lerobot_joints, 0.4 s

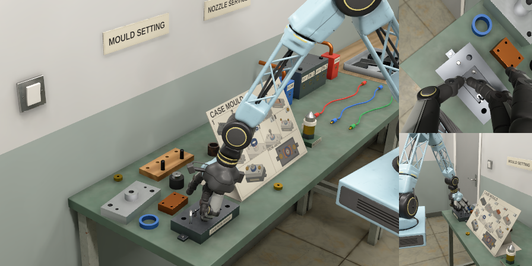R joints -63 30 -13 125 19 9 66, 445 466 61, 22 20 -95, 83 -54 8, 3, tips 0 -15 175, 30 95 176, 0 12 178, -30 99 175. Torso joints 527. Base. Camera -574 1440 1023, 66 -61 -45, -67 -74 2
{"j1.pos": -62.6, "j2.pos": 30.0, "j3.pos": -12.7, "j4.pos": 124.7, "j5.pos": 19.5, "j6.pos": 9.1, "j7.pos": 66.2, "grip.pos": 2, "thumb_x.pos": 0.0, "thumb_y.pos": -14.7, "thumb_z.pos": 175.3, "index_x.pos": 30.3, "index_y.pos": 95.1, "index_z.pos": 175.8, "middle_x.pos": 0.0, "middle_y.pos": 11.5, "middle_z.pos": 178.0, "ring_x.pos": -30.3, "ring_y.pos": 98.7, "ring_z.pos": 175.0, "t1.pos": 527.3, "forward.pos": 0.0, "left.pos": 0.0, "turn_left.pos": 0.0}

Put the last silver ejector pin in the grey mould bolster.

{"j1.pos": -62.6, "j2.pos": 30.0, "j3.pos": -12.7, "j4.pos": 124.7, "j5.pos": 19.5, "j6.pos": 9.1, "j7.pos": 66.2, "grip.pos": 5, "thumb_x.pos": 0.0, "thumb_y.pos": -18.3, "thumb_z.pos": 175.3, "index_x.pos": 30.3, "index_y.pos": 94.9, "index_z.pos": 175.9, "middle_x.pos": 0.0, "middle_y.pos": 14.4, "middle_z.pos": 178.1, "ring_x.pos": -30.3, "ring_y.pos": 98.4, "ring_z.pos": 175.2, "t1.pos": 527.3, "forward.pos": 0.1, "left.pos": 0.0, "turn_left.pos": 0.0}
